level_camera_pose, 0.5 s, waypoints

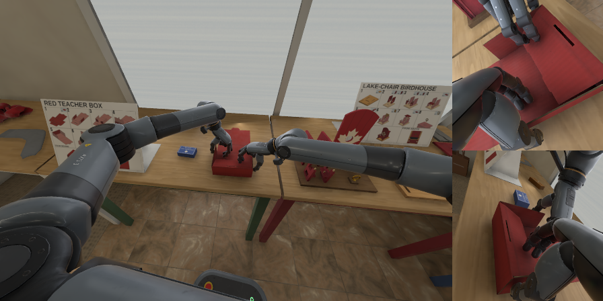R 97 510 416, -20 98 -5, -78 -13 61, 54, tips 17 12 123, 27 82 125, 6 82 124, -13 40 67. L -35 538 513, -30 95 -9, -95 -30 2, 43, tips 17 -17 123, 26 -77 125, 6 -76 124, -13 -40 67. Base. Head 11 46. Camera 564, 0 71 70, 100 0 0
R524627354480598495422487561054t500500500i500500500m500500500r500500500 L491635378470595491405470502043t500500500i500500500m500500500r500500500 B500500500 E500500

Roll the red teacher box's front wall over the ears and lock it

R525628352484599498431490572069t500493500i501510500m500508500 L491637378469595490405469503056i501489501m500485503
